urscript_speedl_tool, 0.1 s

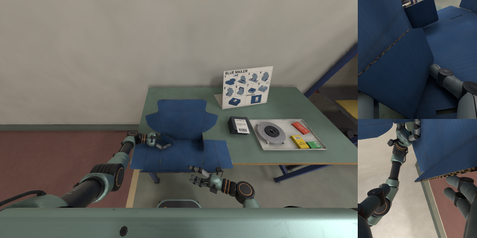R 67 647 160, -88 26 39, 16 95 -26, 85, tips 0 -51 146, 12 52 146, -12 50 147. L -65 722 390, 96 28 8, -4 37 -93, 38, tips 0 27 144, 12 -31 147, -12 -26 147. Base. Head 0 52. Camera 1545, 0 78 62, 100 0 0

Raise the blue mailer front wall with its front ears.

speedl(in_tool([0.082, 0.080, -0.139, -0.60, 0.32, 0.00]), a=5) # right
rq_move(85) # right
set_thumb([0.000, 0.000, 0.000]) # right
set_index([0.000, 0.000, 0.000]) # right
set_middle([0.000, 0.000, 0.000]) # right
speedl(in_tool([0.000, 0.000, 0.000, 0.00, 0.00, 0.00]), a=5) # left
rq_move(167) # left
set_thumb([0.000, 0.000, 0.000]) # left
set_index([0.000, 0.000, 0.000]) # left
set_middle([0.000, 0.000, 0.000]) # left
set_base([0.000, 0.000, 0.00])
set_head([0.00, 0.00])
